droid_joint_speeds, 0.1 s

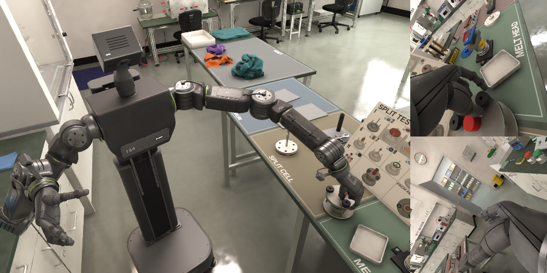R joints 16 54 19 141 49 -67 132, 476 -271 409, 69 73 4, 71 -65 -27, 81, tips 13 -10 103, 18 89 104, 3 90 105, -11 90 102, -24 88 86. L joints 84 50 -98 51 78 -44 29, 673 471 91, 0 0 -100, -95 -33 0, 11, tips -1 -23 105, 25 -55 106, 6 -38 62, -8 -35 55, -18 -33 50. Torso joints 742. Base. Camera 936 -199 852, -70 39 -60, 54 84 -8

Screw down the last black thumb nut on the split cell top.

[0.00, 0.00, 0.00, 0.00, 0.00, 0.00, 0.00, 0.00, 0.000, 0.000, 0.000, 0.000, 0.000, 0.000, 0.000, 0.000, 0.000, 0.000, 0.000, 0.000, 0.000, 0.000, 0.000, 0.00, 0.00, 0.00, 0.00, 0.00, 0.00, 0.00, 0.76, 0.035, 0.008, -0.007, -0.025, -0.005, 0.001, 0.000, 0.000, 0.000, 0.000, 0.000, 0.000, 0.000, 0.000, 0.000, 0.000, 0.000, 0.000, 0.00]
